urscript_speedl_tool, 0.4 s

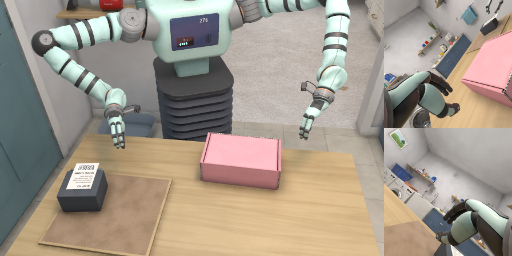R -261 698 829, 20 70 -69, 3 -71 -71, 27, tips 13 19 104, 18 58 105, 4 59 105. L 326 691 841, -18 95 -26, 52 31 80, 27, tips 13 -20 104, 18 -59 105, 3 -60 105. Base. Camera 843, -3 61 79, 100 5 0

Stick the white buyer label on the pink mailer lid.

speedl(in_tool([-0.204, -0.064, -0.065, -0.41, -0.44, 0.02]), a=5) # right
rq_move(171) # right
set_thumb([0.000, -0.004, 0.000]) # right
set_index([0.000, 0.002, 0.000]) # right
set_middle([0.000, 0.002, 0.002]) # right
speedl(in_tool([-0.008, 0.001, -0.001, 0.00, -0.01, 0.01]), a=5) # left
rq_move(160) # left
set_thumb([0.000, 0.000, 0.000]) # left
set_index([0.000, 0.000, 0.000]) # left
set_middle([0.000, 0.000, 0.000]) # left
set_base([0.000, 0.000, 0.000])
